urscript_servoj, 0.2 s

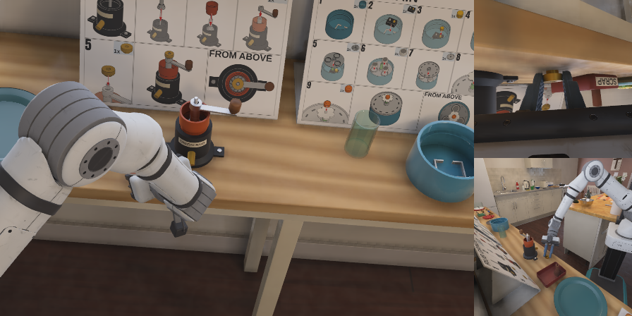R joints 63 50 103 83 53 34, 481 -432 17, 79 19 -58, -24 97 -1, 25. Torso joints 537. Camera -305 -253 1055, 57 -28 -78, -31 -94 11
servoj([1.0958, 0.8655, 1.7984, 1.4531, 0.9214, 0.5880])
rq_move(197)
set_torso([0.537])

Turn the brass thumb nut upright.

servoj([1.0958, 0.8641, 1.8001, 1.4535, 0.9216, 0.5876])
rq_move(164)
